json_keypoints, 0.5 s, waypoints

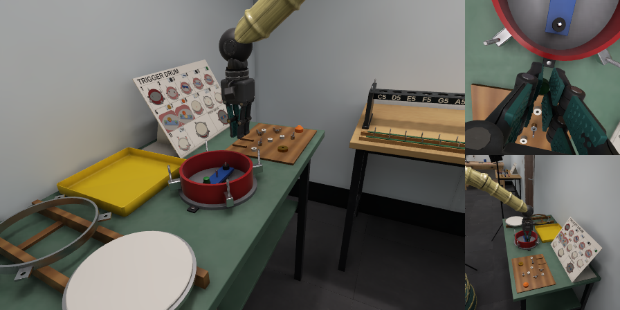R 822 -218 119, 0 0 -100, 99 -17 0, 11. Base. Camera 490 482 417, 41 -80 -44, -90 -43 -6
{"arm": {"points": [822.5, -218.5, 238.8, 807.2, -215.6, 118.8, 837.7, -220.9, 118.8]}, "base": [0.0, 0.0, 0.000]}

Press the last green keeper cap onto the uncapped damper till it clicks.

{"arm": {"points": [839.4, -149.6, 201.6, 829.8, -147.2, 81.6, 849.5, -150.6, 81.6]}}
